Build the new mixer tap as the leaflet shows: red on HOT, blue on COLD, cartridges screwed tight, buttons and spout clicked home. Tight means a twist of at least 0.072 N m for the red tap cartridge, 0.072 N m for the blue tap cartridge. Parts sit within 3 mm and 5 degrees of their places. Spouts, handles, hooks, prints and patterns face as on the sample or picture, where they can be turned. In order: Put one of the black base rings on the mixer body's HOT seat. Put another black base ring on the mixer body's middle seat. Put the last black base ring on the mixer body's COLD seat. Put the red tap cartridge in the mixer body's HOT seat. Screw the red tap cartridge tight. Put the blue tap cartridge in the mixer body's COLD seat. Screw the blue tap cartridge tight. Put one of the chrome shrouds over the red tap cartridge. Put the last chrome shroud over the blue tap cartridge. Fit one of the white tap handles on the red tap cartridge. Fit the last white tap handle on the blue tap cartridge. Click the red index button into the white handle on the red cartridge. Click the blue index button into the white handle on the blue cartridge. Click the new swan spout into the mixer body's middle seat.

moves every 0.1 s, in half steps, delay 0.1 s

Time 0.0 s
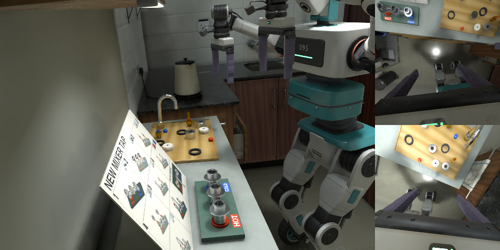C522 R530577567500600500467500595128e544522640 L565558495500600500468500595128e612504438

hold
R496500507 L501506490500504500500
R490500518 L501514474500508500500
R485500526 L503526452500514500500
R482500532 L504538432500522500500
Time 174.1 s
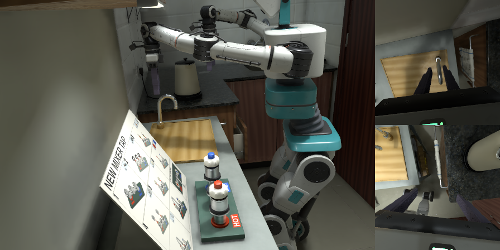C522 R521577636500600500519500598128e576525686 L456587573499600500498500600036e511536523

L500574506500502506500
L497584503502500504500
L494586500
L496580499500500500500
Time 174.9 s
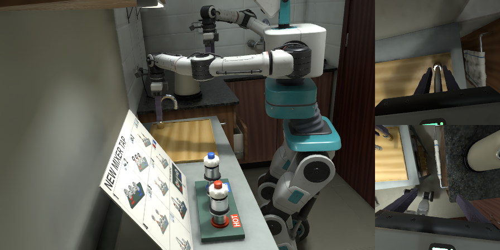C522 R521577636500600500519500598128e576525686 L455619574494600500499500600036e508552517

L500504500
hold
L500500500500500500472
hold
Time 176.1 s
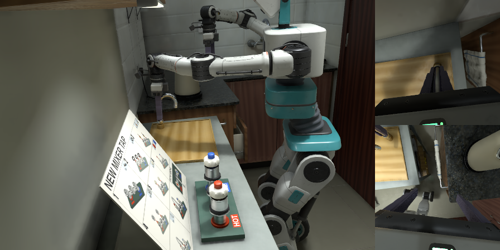C522 R521577636500600500519500598128e576525686 L455618574494600500499500600017e508553517

L510458471
L519460445
L529464422
L532472409500498497500
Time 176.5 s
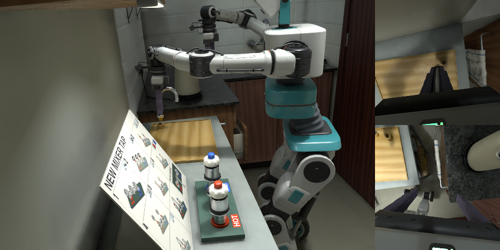C522 R521577636500600500519500598128e576525686 L458609565493600500499500600017e507548507

L535478403
L536480401e516488400
L536480399498500496500
L536482399
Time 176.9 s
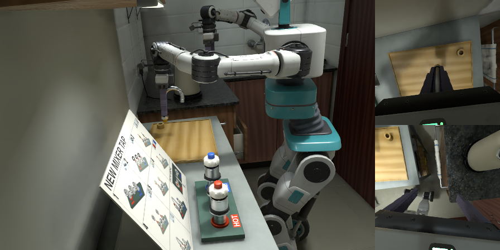C522 R521577636500600500519500598128e576525686 L465604546493600500498500600017e509546483

L535482400501500496500
L535482400
L535482400
L535482400
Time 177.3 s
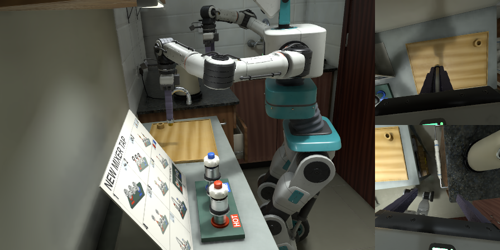C522 R521577636500600500519500598128e576525686 L473600522495600501498499600017e517546462

L536482401498498496500e557492430
L536482401
L533482402
L533482402
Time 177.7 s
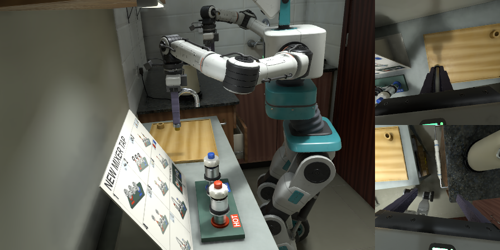C522 R521577636500600500519500598128e576526686 L480596502496600500497500600017e530545446

L535482400
L533482402500498497500
L536482401
L533482402
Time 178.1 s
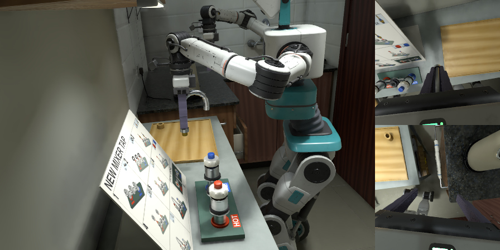C522 R521577636500600500519500598128e576526686 L489592478497600501496499600017e545547434

L533482402498500499500
L535480400
L535482400
L533484402498498499500
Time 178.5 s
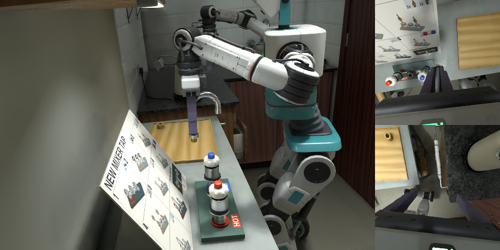C522 R521577636500600500519500598128e576526686 L497588455498600501497499600017e560549427

L535488403498498496500
L535500403
L532516406
L528540420
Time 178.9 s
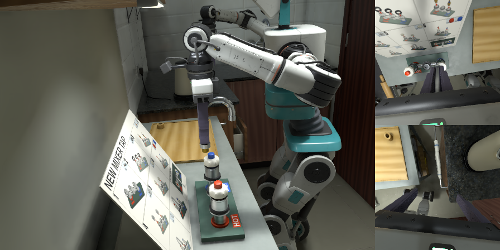C522 R521577636500600500519500598128e576526686 L503586436499600501496499600017e571550425

L520558441
L512558465
L505548486
L501532496
